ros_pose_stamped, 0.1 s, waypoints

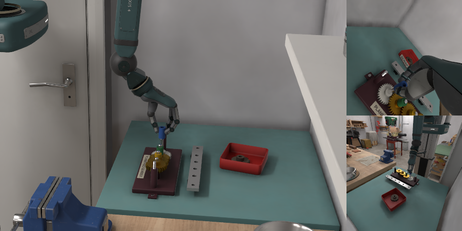R 489 103 108, 0 0 -100, 98 20 0, 11, tips 16 32 124, 21 58 125, 4 59 125. Camera 639 -1455 775, -7 93 -37, 100 9 3
pose: {position: {x: 0.4888, y: 0.1033, z: 0.1083}, orientation: {x: 0.633, y: 0.774, z: 0.002, w: 0.000}}
gripper: {position: 0.0112}
thumb: {thumb_x: 0.0155, thumb_y: 0.0324, thumb_z: 0.1242}
index: {index_x: 0.0214, index_y: 0.0578, index_z: 0.1254}
middle: {middle_x: 0.0045, middle_y: 0.0594, middle_z: 0.1251}

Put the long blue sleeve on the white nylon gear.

pose: {position: {x: 0.4897, y: 0.1029, z: 0.1006}, orientation: {x: 0.632, y: 0.775, z: 0.004, w: 0.000}}
gripper: {position: 0.0000}
thumb: {thumb_x: 0.0161, thumb_y: 0.0448, thumb_z: 0.1201}
index: {index_x: 0.0208, index_y: 0.0503, index_z: 0.1220}
middle: {middle_x: 0.0047, middle_y: 0.0544, middle_z: 0.1232}
